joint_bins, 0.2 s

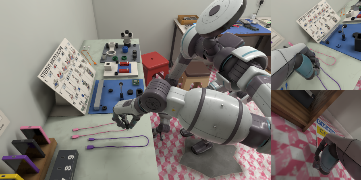R joints 46 22 -67 72 -21 -74 107, 434 -156 34, -14 -16 -98, 82 -58 -2, 0, tips 24 49 132, 28 67 134, 9 56 78. L joints 152 64 -99 106 100 -60 3, 777 270 913, 0 0 -100, -78 63 0, 6, tips 21 -43 152, 34 -68 154, 9 -71 153. Torso joints 189. Base. Camera 882 694 1478, -24 -72 -65, -95 32 -1

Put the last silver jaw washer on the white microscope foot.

129 136 120 136 126 134 109 0 128 128 128 128 128 128 128 128 128 128 128 128 128 128 128 128 0 128 128 128 128 128 128 128 128 128 128 128 128 128
